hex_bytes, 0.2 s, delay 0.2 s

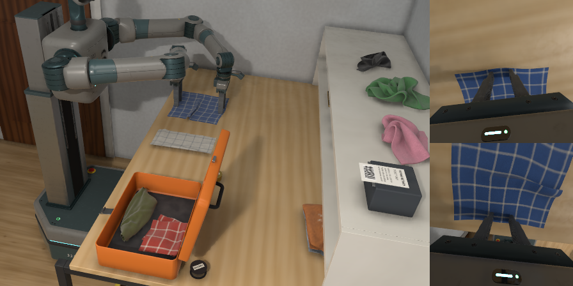R -120 1054 1863, 1 100 0, -19 0 -98, 44. L 100 1054 1816, 1 100 0, -18 0 -98, 44. Base. Camera 1068, 4 57 82, 100 -6 0

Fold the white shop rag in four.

8018017F4800800800CF18018027F47FD80E800D04800800800
